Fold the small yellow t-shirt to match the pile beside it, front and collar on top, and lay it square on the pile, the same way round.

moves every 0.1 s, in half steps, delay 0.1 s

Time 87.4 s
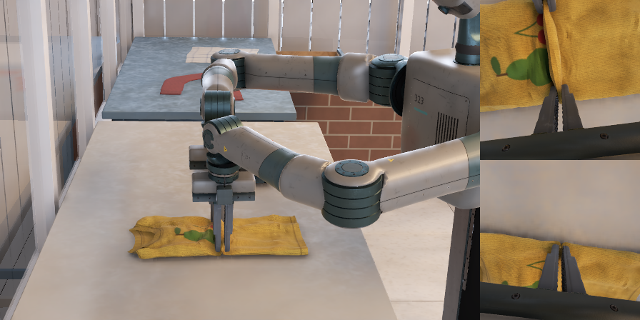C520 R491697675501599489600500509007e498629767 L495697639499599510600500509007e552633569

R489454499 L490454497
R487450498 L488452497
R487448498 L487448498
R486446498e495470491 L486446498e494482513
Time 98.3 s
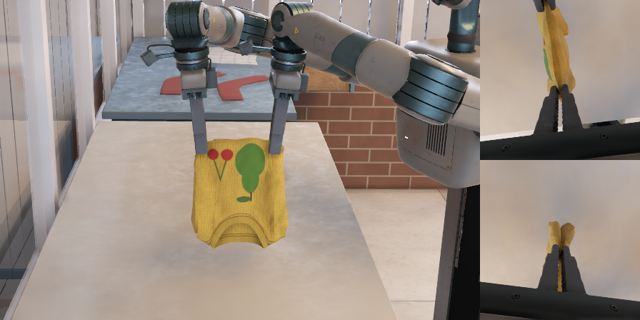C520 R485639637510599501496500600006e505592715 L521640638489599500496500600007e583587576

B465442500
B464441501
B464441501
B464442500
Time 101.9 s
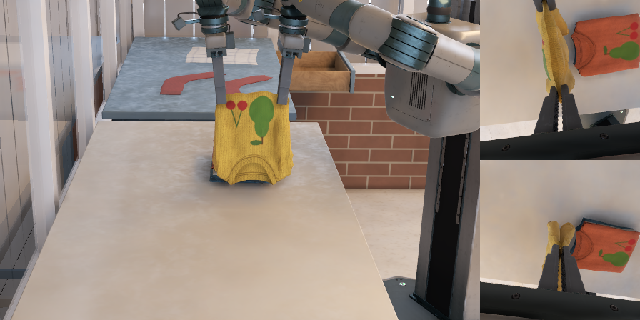C520 R492640722510599500496500600006e513592800 L529640724490599500496500600007e591587661

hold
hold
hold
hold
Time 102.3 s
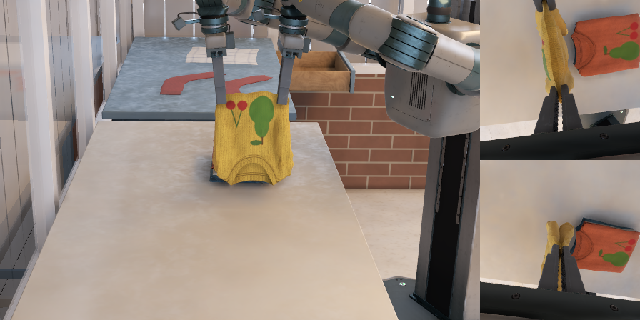C520 R492640722510599500496500600006e513592800 L529640724490599500496500600007e591587661

R500504509 L500504504
R498510514500500500500 L498510508500500500500
R496514518 L496514513
R495516520 L494516517
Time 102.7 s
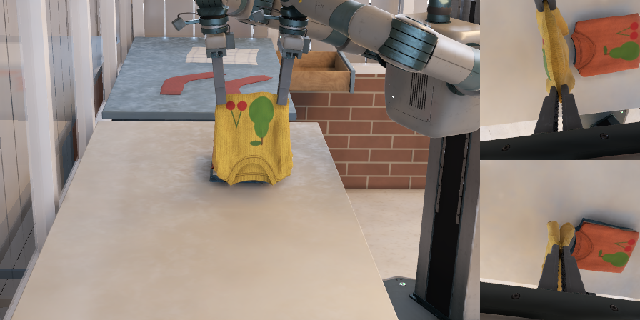C520 R492641723510599500496500600006e512593802 L529641724490599500496500600007e590588662

R496514522 L494514522
R496512527 L495510524
R497508530 L497508530
R498506532 L498506532
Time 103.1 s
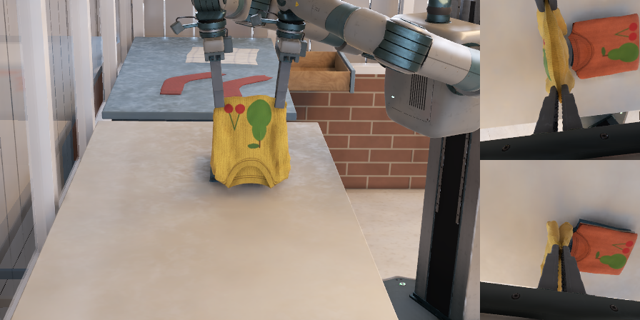C520 R491643726510599501496500600006e510594805 L527643727490599500496500600007e588589663

R496506536 L498506537
R497506539 L498506537500500500500
R496504540 L496506540
R498504541 L498504541
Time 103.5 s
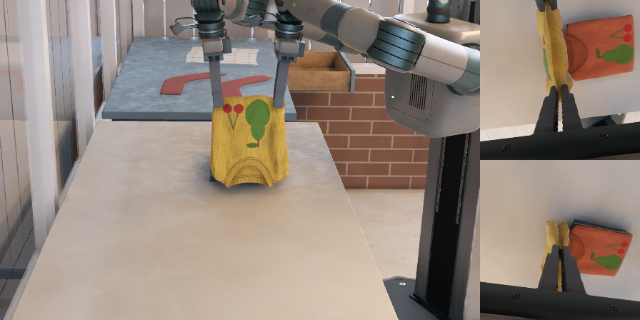C520 R490644732510599500496500600006e508595812 L527644733490599500496500600007e584589667

R498504541498500499500 L498504541497500501500
R500506542 L499504544
R499508544496500500500 L498508541496500500500
R500512542496500500500 L498512541496500500500
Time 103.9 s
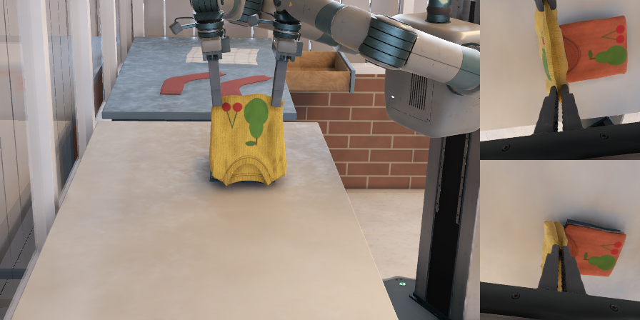C520 R489645738510599500496501600006e506596818 L526645739490599499497501600007e581589671

R500516542494500499500 L499516539494500499500
R502520538492500498500 L501522540493498501500
R502526538492500498500 L502526538491498500500
R502528538489500499500 L502530538491500500500
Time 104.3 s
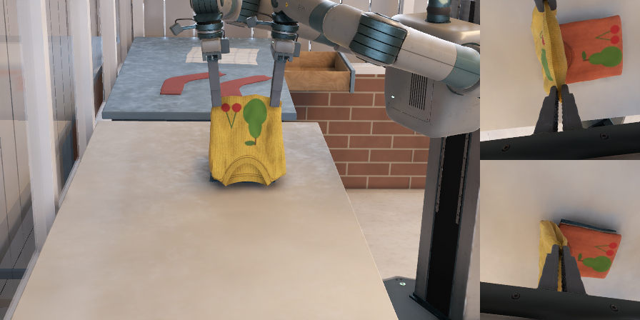C520 R489649745511599496497505600006e503600830 L525649746490599495496505600007e576588678

R502530538489498499500 L502530537489500499500e471500546
R502530538489498499500 L502530537489500499500e472498549
R502530538489500499500 L502530538488500501500
R502530538489500499500 L502530537488500501500
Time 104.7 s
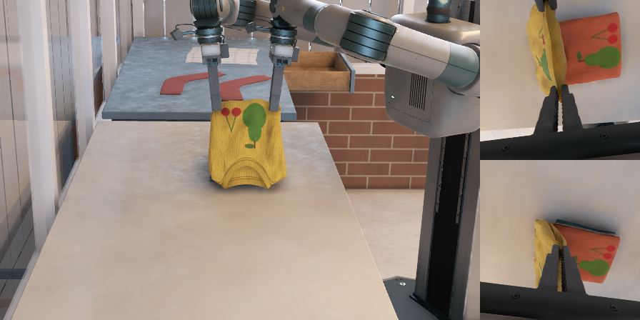C520 R489653750511599491496510599006e501603838 L525653752490599490497510599007e573588684

R502530537487500498500 L502530537488500501500
R502530537487500500500 L502530537489500499500
R502528537487500500500 L502530537488498501500
R502528537488500501500 L502528538487498500500
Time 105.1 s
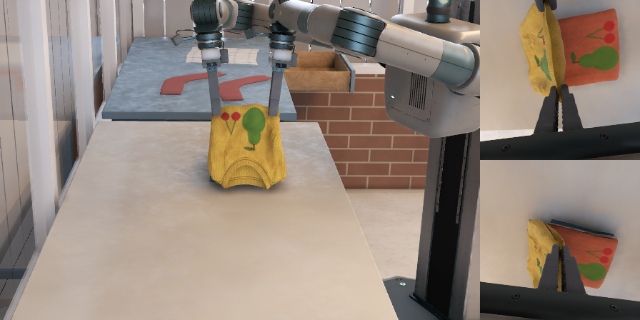C520 R489658757511598484497516599006e501608849 L525658758490598484497516599007e568588692

R502528537489498499500 L502528537487500500500
R502528537487498498500e506524561 L502528537487500500500
R501530536487500498500e508526562 L501528534488500501500
R501528536487500500500 L501528534488500501500
